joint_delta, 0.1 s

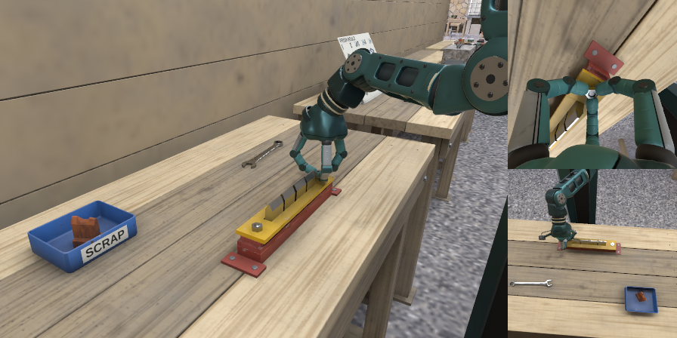R joints 55 -14 105 25 -59 139, 267 -197 48, 0 1 -100, -94 35 0, 13, tips 0 -15 135, 12 7 135, -13 8 135. Torso joints 815. Base. Camera 301 563 389, 13 -91 -40, -99 -15 1

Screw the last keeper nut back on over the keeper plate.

R470488507425554629499t500499500i501500500m501500500 B500500500
